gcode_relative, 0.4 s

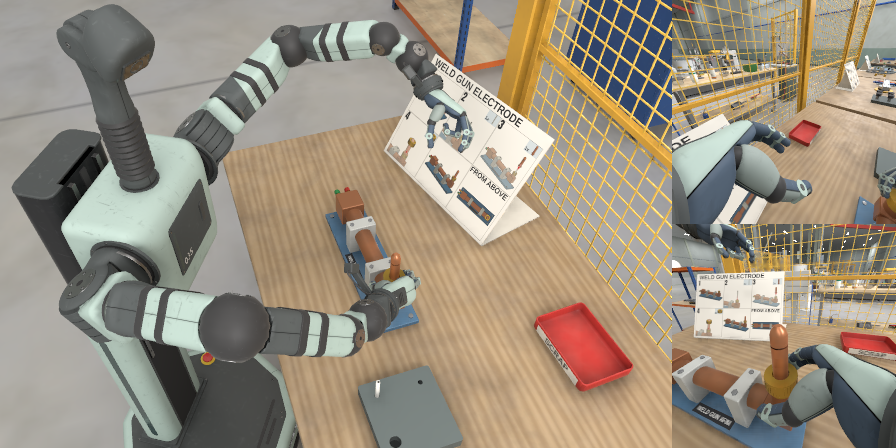R 503 66 979, -38 66 -65, 87 50 0, 56, tips 12 9 104, 19 78 105, 5 78 105, -9 34 56. L 575 312 1147, 2 -73 -68, -100 -3 1, 49, tips 13 -8 104, 20 -70 106, 5 -71 105, -9 -34 56. Base. Camera 579 -648 1909, -17 66 -73, 97 23 -2

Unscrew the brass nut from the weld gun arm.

T1 G91 G1 X36.2 Y10.1 Z0.7 A0.0 B0.0 C0.0 S48.1
T1 M100 (index) 0.2 -1.1 -0.2
T1 M100 (middle) 0.0 -1.1 0.0
T2 G91 G1 X-1.9 Y0.1 Z0.9 A0.0 B0.0 C0.0 S49.9
M100 (base) -0.4 -0.1 0.0
